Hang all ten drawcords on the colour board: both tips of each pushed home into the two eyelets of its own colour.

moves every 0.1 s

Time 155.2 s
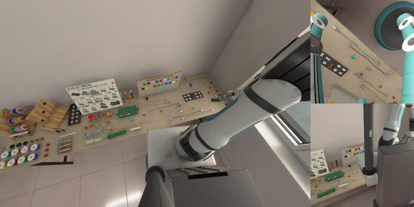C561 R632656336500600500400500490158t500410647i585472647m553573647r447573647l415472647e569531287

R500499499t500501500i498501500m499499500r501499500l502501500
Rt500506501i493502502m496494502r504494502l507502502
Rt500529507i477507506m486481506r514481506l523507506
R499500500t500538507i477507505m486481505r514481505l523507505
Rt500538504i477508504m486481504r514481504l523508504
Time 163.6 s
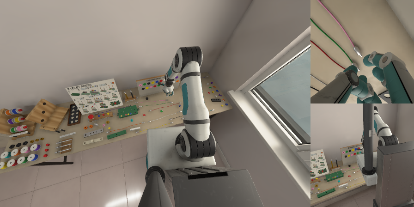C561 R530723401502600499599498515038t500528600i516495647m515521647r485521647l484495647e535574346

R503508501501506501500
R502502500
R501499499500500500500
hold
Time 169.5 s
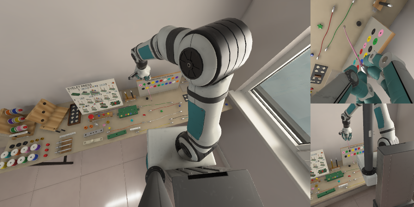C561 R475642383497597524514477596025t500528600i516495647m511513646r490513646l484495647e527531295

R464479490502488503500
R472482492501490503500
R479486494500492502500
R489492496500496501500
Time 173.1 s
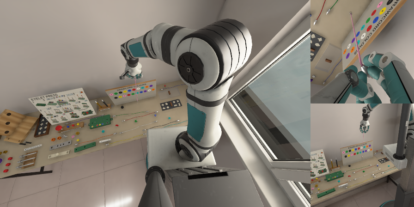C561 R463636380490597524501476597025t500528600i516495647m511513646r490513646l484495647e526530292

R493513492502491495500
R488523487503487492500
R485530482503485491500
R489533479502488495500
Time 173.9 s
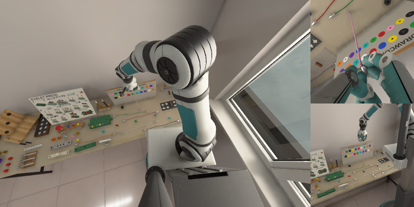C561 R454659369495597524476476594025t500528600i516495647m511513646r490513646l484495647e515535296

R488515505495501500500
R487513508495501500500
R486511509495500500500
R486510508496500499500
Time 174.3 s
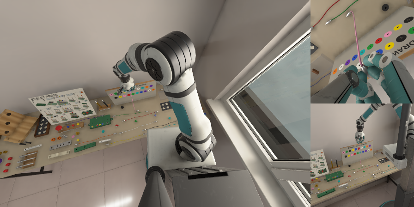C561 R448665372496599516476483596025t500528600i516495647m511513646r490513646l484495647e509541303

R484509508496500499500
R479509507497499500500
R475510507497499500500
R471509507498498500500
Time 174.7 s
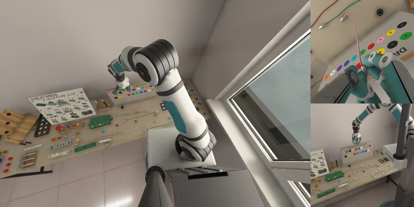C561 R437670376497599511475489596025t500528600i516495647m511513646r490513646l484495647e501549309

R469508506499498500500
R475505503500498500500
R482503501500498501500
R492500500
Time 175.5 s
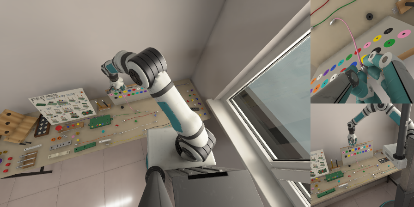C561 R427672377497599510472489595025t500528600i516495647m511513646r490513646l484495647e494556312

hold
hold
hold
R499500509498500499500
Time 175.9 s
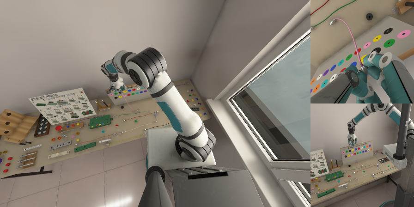C561 R427672378497599510472490596025t500528600i516495647m511513646r490513646l484495647e494556313

R496503518496500498500
R495507522496500498500
R496509519497500499500
R498509510498500500500
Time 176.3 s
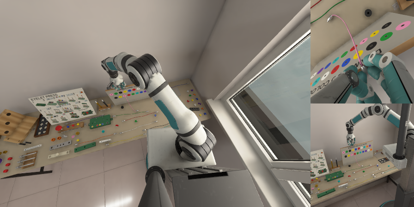C561 R424676386499600504472496596025t500528600i516495647m511513646r490513646l484495647e491566319

R500508502
R501504499
hold
hold
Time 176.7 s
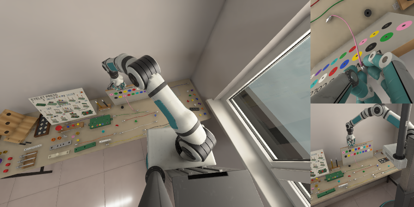C561 R424678386499600504472496596025t500528600i516495647m511513646r490513646l484495647e490569320

hold
hold
Rm506508500r494508500
hold
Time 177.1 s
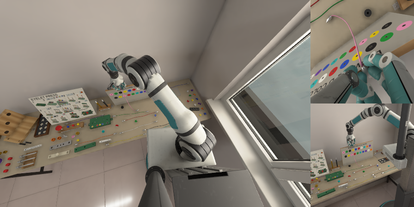C561 R424678386499600504472496596029t500528600i516495647m513516646r488515646l484495647e490569320

Rm506508499r494508499
Rm505507500r494508500
Rm501502501r498503501
Rm499500501r500501501
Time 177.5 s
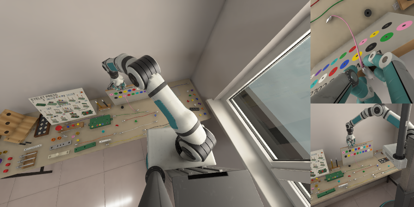C561 R424678386499600504472496596041t500528600i516495647m518523646r482523646l484495647e490569320

Rr502499501
Rm498499500
Rr501499500
hold
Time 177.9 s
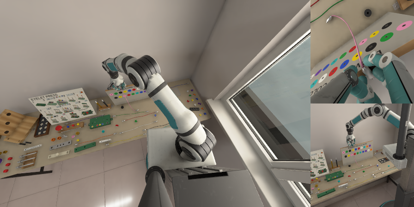C561 R424678386499600504472496596038t500528600i516495647m516521646r484522647l484495647e490569320

hold
hold
R501500499503500501500
R502500498506500502500
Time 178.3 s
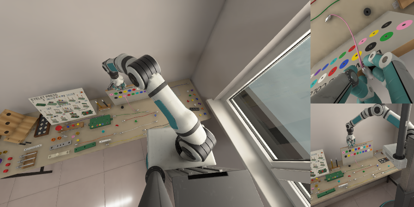C561 R424678386498600507472493596038t500528600i516495647m516521646r484522647l484495647e490568320

R501500497508500502500
R501500497510500503500
R501501497510500503500
R502501498510500502500
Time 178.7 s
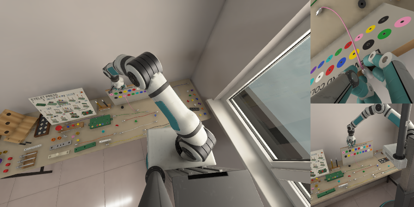C561 R424679386494598520473479594038t500528600i516495647m516521646r484522647l484495647e491563316

R502501499509500502500
R501500498507500502500
R501500498504500502500
R501499498502500501500
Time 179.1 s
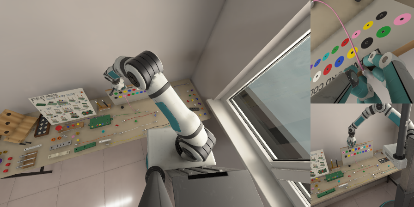C561 R424680386492595529474470592038t500528600i516495647m516521646r484522647l484495647e492560314

hold
hold
Ri490503499m496495500r504495500l510503499
Ri485505493l515505493
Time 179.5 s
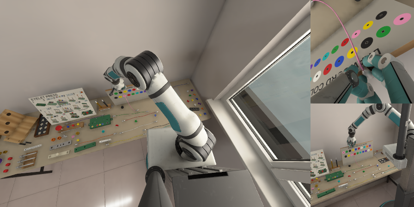C561 R424680386492595529473470592035t500528600i512496647m514520647r486520647l488496647e492560313

Ri484505492l516505492
Ri489504493r502497500l511504493
Ri482504487m497497499r503495499l518504487
Ri481503487m496495499r504494498
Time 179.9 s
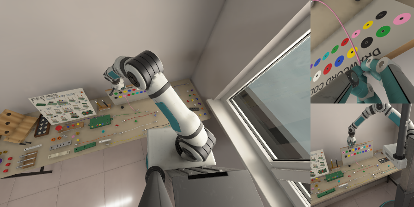C561 R424680386492595529473470592032t500528600i508500644m513517647r487518648l492500644e492560313

Rm496494498r505492496l519503487
Ri481502487m495494498r506492495
Rm494495497r506494495
Rm494495496r507497495
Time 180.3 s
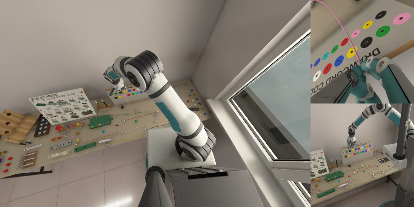C561 R424679386492595529474470592028t500528600i508499644m512516648r487513646l492499644e492560313

hold
hold
hold
R503494495501500500500
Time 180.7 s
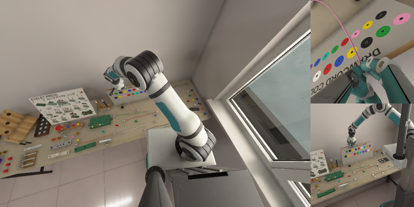C561 R424679386492595529474470592028t500528600i508499644m512516647r488514645l492499644e492560313

R504489489502500500500
R507489478505500502500m499501500r500504503
R511495466507500502500m499503500r501506504
R512502461509500502500r502507504
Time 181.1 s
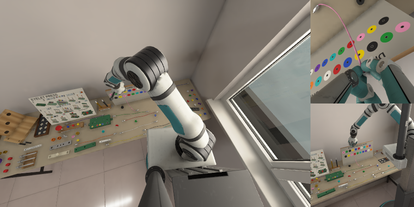C561 R427677375490592537474461589032t500528600i508500644m513517647r487518648l492500644e495552307

R511510463509500502500m497503499r503506503
R507524475505500502500m496502499r504502500
R504535489502500501500m495500499r504497497
R502541498
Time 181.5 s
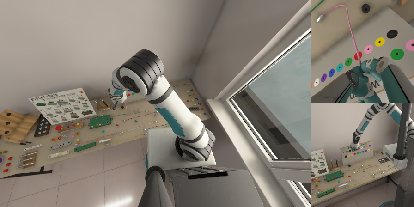C561 R430689367488589543475455586033t500528600i508500644m512518647r488521649l492500644e492552303

R501542501
R500541503
R500539505
R498533511
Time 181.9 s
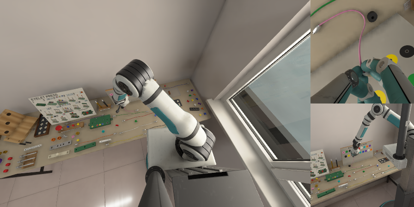C561 R429707369488589543475455586032t500528600i508500644m512518647r488520648l492500644e484564309

R496526517
R496516518
R497507515
R499501508
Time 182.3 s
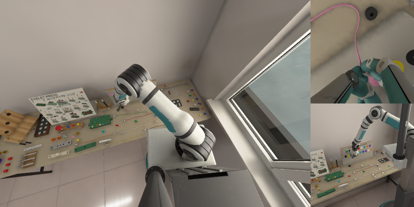C561 R427714376488589543475455586032t500528600i508500644m512518647r488520648l492500644e482573314

hold
R501498499
hold
hold
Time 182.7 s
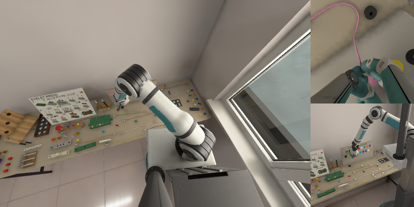C561 R427714377488589543475455586032t500528600i508500644m512518647r488520648l492500644e482573315

hold
hold
hold
R501499499505500501500
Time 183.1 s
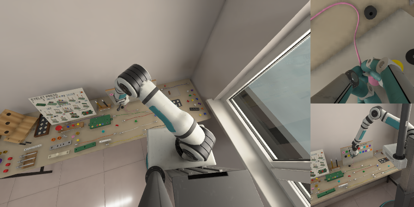C561 R427713377488589544475454585032t500528600i508500644m512518647r488520648l492500644e482573314

R501500500509500503500
R500500500510500503500
R499500500510500503500
R498500501507500503500
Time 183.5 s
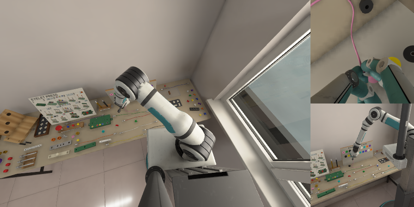C561 R426714377484581556477442578032t500528600i508500644m512518647r488520648l492500644e480575313

R499499502
R500498503
R500498503
R500499502
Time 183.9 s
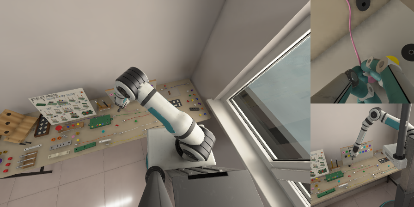C561 R426714379483580557478441577032t500528600i508500644m512518647r488519648l492500644e479575313

R500499502
R501497504
R502495505
R502495506500500500500
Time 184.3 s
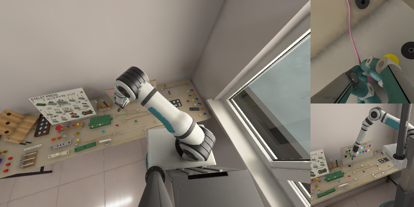C561 R426713380483581557478441577031t500528600i508499644m511518647r488518648l492499644e480575314

R501497506498500500500m501498500
R500498505497500499500m502496500
R499498505497500499500i481504487m502495500r502500499
R499498505r501500500
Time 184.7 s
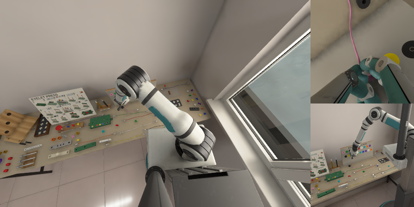C561 R426713381484583553477444580030t500528600i508497645m514514647r489518647l492497645e480575315

Rm499500500l518506487
Rm499502500
hold
Rm502503500r497504500
Rm506507500r495507500
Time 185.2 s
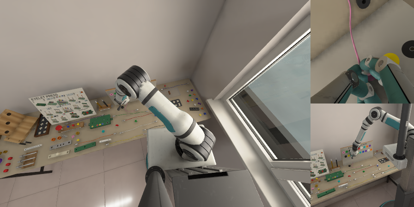C561 R426713381484583553477445580032t500528600i508497645m514516647r487519647l492497645e481575315

Rm504505500r494509500
Rm502502500r498503500
Rr500500501
Rr502499502
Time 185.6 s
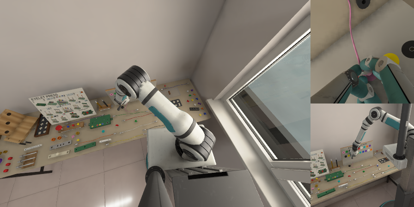C561 R426713381484583553477445580038t500528600i508497645m517519647r485522647l492497645e481575315

Rr503498502
Rr502499500
Rr500499499
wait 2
R499498506500500500500
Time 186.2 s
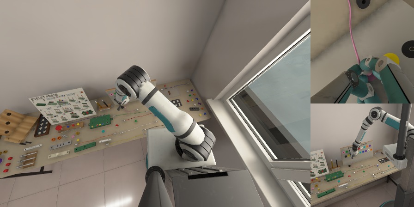C561 R426713381484583553477445580036t500528600i508497645m517519647r486521647l492497645e481575315

R499498508
R499497509
R498497511r500503501
R498498511m500501501r500505501
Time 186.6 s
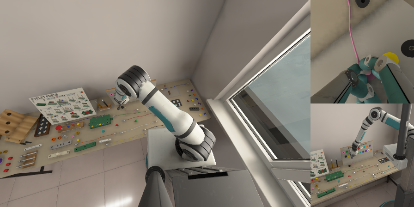C561 R425713383485584553476445580033t500528600i507496645m517517646r486517646l492496645e481575316

R498499511m500504502r500510502
R498501512m500507503r501514503
Rm500510503r501519503
R498500512m500512503r501523504
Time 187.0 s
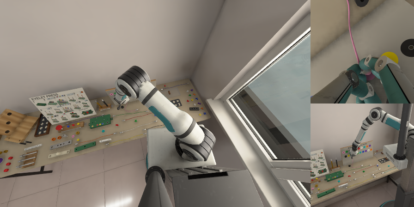C561 R425713383485583554477444580033t500528600i507496645m517517647r486517646l492496645e480576317

R498499512
R498498513
hold
hold
R500499508502500500500
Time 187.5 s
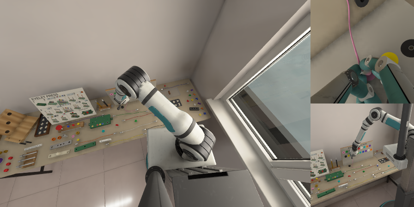C561 R425713383485583554477444580034t500528600i507496645m517518647r486518647l492496645e480576317

R501499503504500501500
R500498505
R499496510501499501500m499497498r500499499
R498495513m499494496r499497499
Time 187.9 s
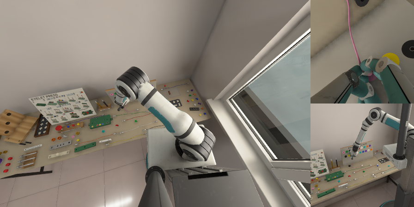C561 R425713382483580557478441577037t500528600i507498644m517521648r487521647l492498645e480576315

R498495514m499493495r499497499
R498498513r498503501
R498500512m501502501r497509503
Rm502508505r496516505
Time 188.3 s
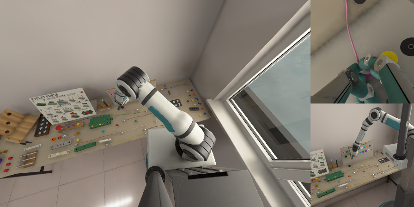C561 R425713384483580557477441577029t500528600i507494645m516513643r487514645l492494645e480577316

R498500511
R498499511m501507504r500510503
R498498512m501510504r500514504
R498497512m501513505r500519505
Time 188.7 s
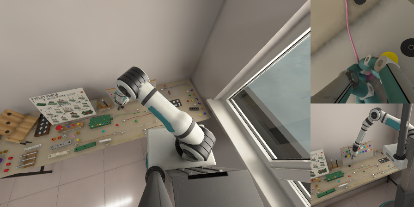C561 R425713384483580557477440577032t500528600i507495645m517516647r486516646l492495645e479577316

Rm502517505r500524505
Rm501519504r501527504
R498497513m500519502r502525503
hold
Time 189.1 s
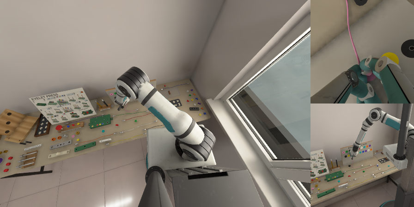C561 R425713383483580557477440577036t500528600i507497645m517519648r486519648l492497645e479577316

R498496512499500500500
R500495505497500500500
R502494498496500499500
R502494499m500496499r499499499
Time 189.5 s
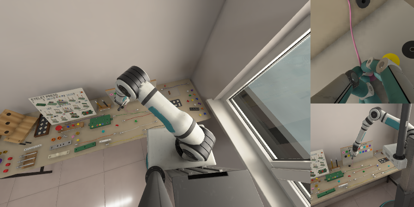C561 R426713381484582555477443579041t500528600i507501644m516525648r488525648l492501644e480575314

R501495501m500490497r497494498
Rm500485495r494490497
Rm500492497r494492498l518504487
Ri499499498m499503500r498500499l501500497
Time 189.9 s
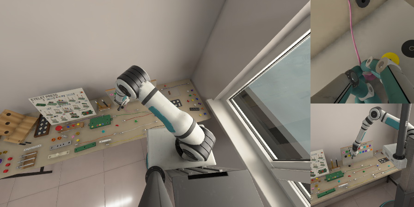C561 R426713381484583554477444579032t500528600i507500644m517512644r482515646l492500645e481575314

Ri509497501m499508502r501504501l491497501
Rm499508502r502506501
Ri510498500l491497500
Ri505498502l496498501
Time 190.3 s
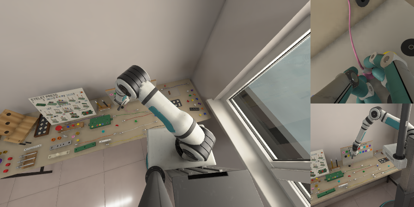C561 R426712381484583554477443579037t500528600i516497644m516520646r484520646l483497644e481575314

Ri502499501l500499501
Ri499499501
hold
Rr501501500
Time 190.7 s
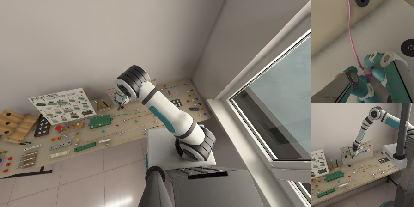C561 R426712381484583554477444579038t500528600i517495646m516521647r484521646l484496646e481575314

hold
hold
R504494489r501501501
R508490479499500500500
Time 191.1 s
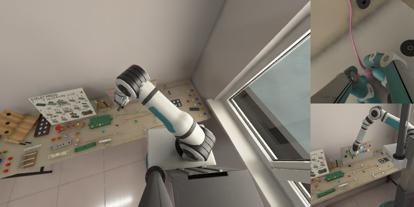C561 R427711378484583554477444579038t500528600i516495646m516521647r485522647l484496646e481573313

R514491477494500498500i500500501r500500501
R520495480489500497500i499500501r499499500l501499501
R520499488488501497500
R516502495489501496500
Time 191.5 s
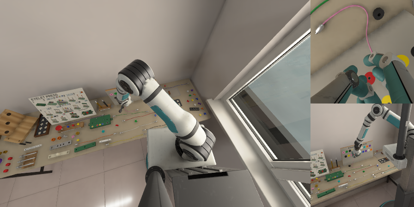C561 R434710371488590542475457587038t500528600i516495647m516521647r484521647l484495647e484567312

R513504498489500497500
R513505498489500497500
R513505498490500497500
R514505498489500497500
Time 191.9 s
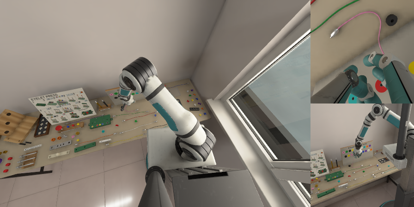C561 R439713370493596527474472592038t500528600i515495647m516521647r484521647l485495647e487567316

R517506497487500496500
R519507495485500496500
R518508494485500496500
R517507495486500497500
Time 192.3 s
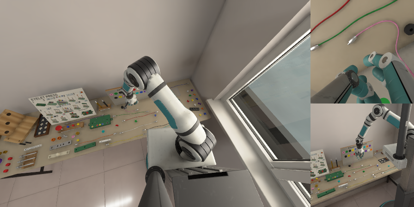C561 R447716368499600506473494596038t500528600i515495647m516521647r484521647l485495647e490570321

R512504496490500498500
hold
hold
hold
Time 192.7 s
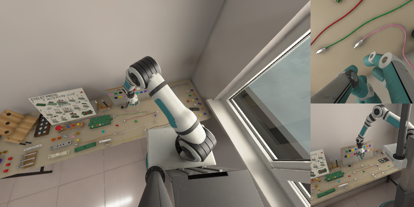C561 R449717367500600500473500596038t500528600i515495647m516521647r484521647l485495647e491572324

R501500500500506500500
R501501500500513500500
R501502499501519501500
R500503499501524501500
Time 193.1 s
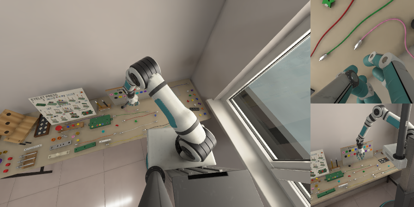C561 R449718368500600500495500600038t500528600i515495647m516521647r484521647l485495647e491573324

R500504499501527500500
R500504500501528500500
R500504501500528500500
R501503501500529500500
